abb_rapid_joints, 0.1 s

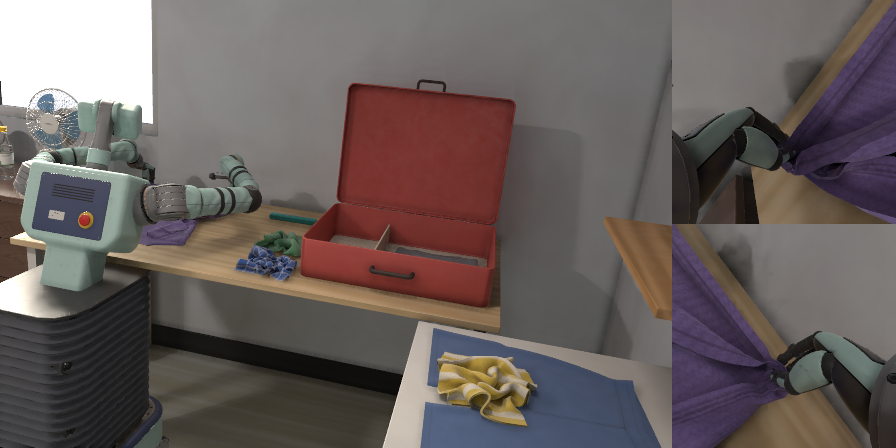R joints 90 52 -50 76 75 -75 54, 758 -181 52, 13 0 -99, 97 18 13, 0, tips 16 36 103, 20 49 105, 2 46 105. L joints 94 57 -60 78 79 -69 56, 755 202 53, 13 0 -99, -98 16 -13, 0, tips 14 -38 102, 17 -44 105, 4 -42 103. Torso joints 87. Base. Camera -1443 -1121 748, 93 22 -31, 26 -96 8
T_ROB_R: MoveAbsJ [89.7,51.6,-50.3,76.3,74.9,-74.8,54.4], vmax, fine, tool0;
T_ROB_R: g_MoveTo 0.0;
T_ROB_R: Set_thumb [16.5,35.6,102.7];
T_ROB_R: Set_index [20.2,48.9,105.5];
T_ROB_R: Set_middle [2.3,45.6,105.0];
T_ROB_L: MoveAbsJ [93.6,57.3,-59.7,77.8,78.6,-69.0,55.6], vmax, fine, tool0;
T_ROB_L: g_MoveTo 0.0;
T_ROB_L: Set_thumb [14.4,-37.8,102.1];
T_ROB_L: Set_index [16.8,-44.3,104.8];
T_ROB_L: Set_middle [4.0,-42.2,103.1];
Set_torso [86.6];
Set_base [0.0,0.0,0.0];

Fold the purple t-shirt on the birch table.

T_ROB_R: MoveAbsJ [89.8,49.4,-50.5,72.0,73.1,-72.3,52.3], vmax, fine, tool0;
T_ROB_R: Set_thumb [15.9,59.0,90.4];
T_ROB_R: Set_index [16.1,29.3,96.2];
T_ROB_R: Set_middle [3.6,37.1,100.6];
T_ROB_L: MoveAbsJ [93.3,55.1,-59.7,74.0,76.4,-66.5,54.0], vmax, fine, tool0;
T_ROB_L: Set_thumb [16.4,-58.5,90.8];
T_ROB_L: Set_index [16.5,-26.1,95.6];
T_ROB_L: Set_middle [3.7,-37.6,100.1];
Set_base [0.1,0.0,0.0];
